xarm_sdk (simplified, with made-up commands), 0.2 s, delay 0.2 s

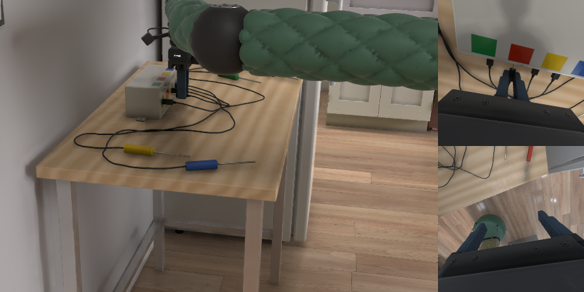R 581 -504 286, 0 0 -100, 0 -100 0, 110. L 855 -237 48, 0 0 -100, 12 -99 0, 11. Camera 306 1262 562, 27 -89 -38, -95 -30 2
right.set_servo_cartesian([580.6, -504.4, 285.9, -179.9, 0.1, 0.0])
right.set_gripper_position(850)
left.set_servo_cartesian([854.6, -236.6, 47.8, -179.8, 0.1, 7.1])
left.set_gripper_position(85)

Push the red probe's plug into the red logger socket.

right.set_servo_cartesian([580.5, -503.3, 286.3, -180.0, 0.1, 0.0])
left.set_servo_cartesian([859.6, -235.6, 44.2, -179.7, -0.2, 7.2])
left.set_gripper_position(0)
